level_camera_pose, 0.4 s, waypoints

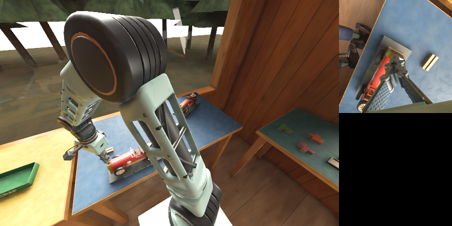R -316 540 276, -1 100 1, -95 -1 30, 0. Base. Camera 677, 0 65 76, 100 0 0
R421635319499600501405499530000 B500500500

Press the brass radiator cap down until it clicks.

R425625321500600501405500530040
